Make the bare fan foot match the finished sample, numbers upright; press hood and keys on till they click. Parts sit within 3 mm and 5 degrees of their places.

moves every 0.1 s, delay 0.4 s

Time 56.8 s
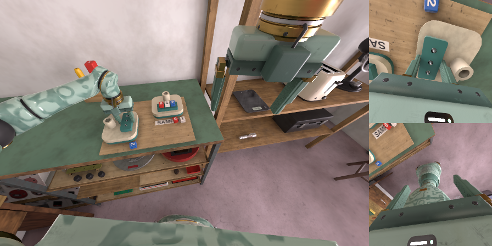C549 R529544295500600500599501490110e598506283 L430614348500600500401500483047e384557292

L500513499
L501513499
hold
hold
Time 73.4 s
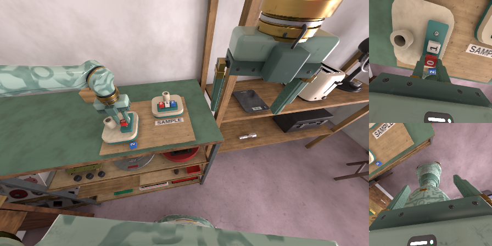C549 R529544295500600500599501490110e598506283 L432606340500600501599500516027e382530292

L500505500
L500505499
hold
hold
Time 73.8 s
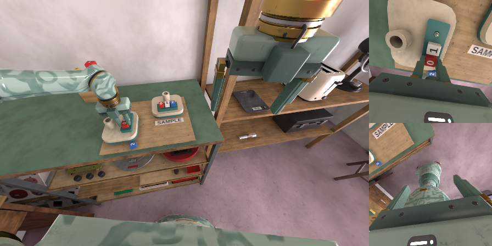C549 R529544295500600500599501490110e598506283 L432609340501600501599499516027e382532292

L500501499
L500497499
hold
L501497499
hold
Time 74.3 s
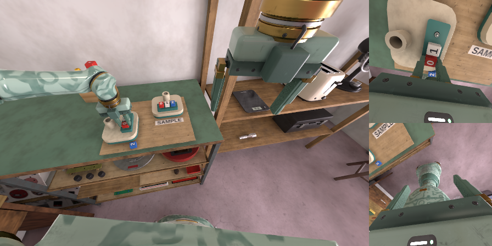C549 R529544295499600501599501490110e597506283 L432609341500600501599500516027e382532292

hold
L500497499500500500517
L500496499
hold
hold
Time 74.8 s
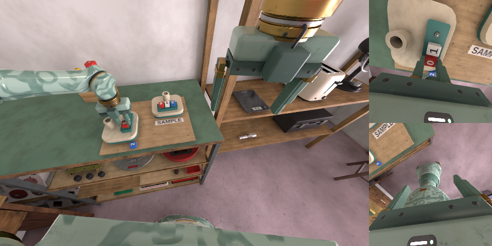C549 R529544295500600500599501490110e598506283 L432609340500600501599500516027e382532292

hold
L500500500
hold
L501495499
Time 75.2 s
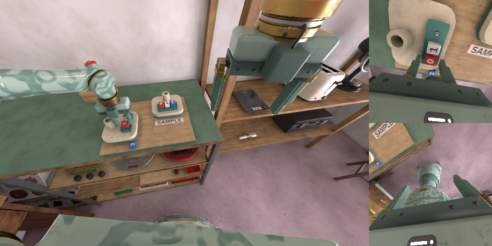C549 R529544295500600501599501490110e598506283 L432608340500600501599500516044e382531292

L501487497
L505483490500498500500
L511487477500495500500
L517501467500493500500
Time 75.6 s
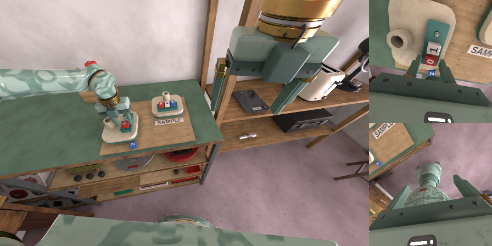C549 R529544295500600500599501490110e598506283 L432608340500600501599500516044e382531292

L519519464500492500500
L516529468499493500500
L511530478499495500500
L506524487500497500500
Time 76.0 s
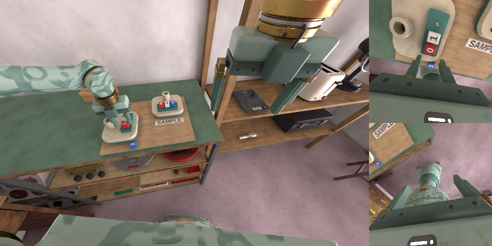C549 R529544295500600500599501490110e598506283 L435603334500600501598500521044e380529290

L503514494
L501505498
hold
hold
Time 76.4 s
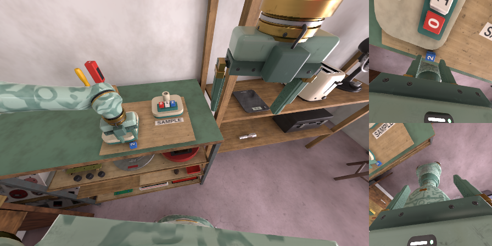C549 R529544295500600500599501490110e598506283 L441614322500600501595500530044e380534290

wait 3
L500506499
L500512499500501499500
L500513499
L500511500500501500500
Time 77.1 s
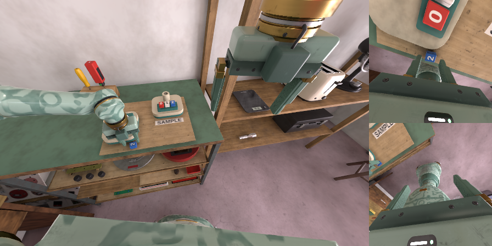C549 R529544295500600500599501490110e598506283 L441617321500600501595500530044e380536291

L500508500
L500504500500500500460
L500502500500500500460
L500502499500500500472
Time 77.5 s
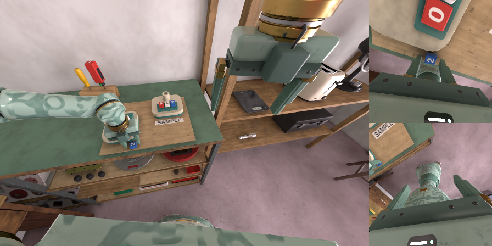C549 R529544295500600500599501490110e598506283 L441621321501600501596499529044e381538291

hold
hold
hold
L500495500
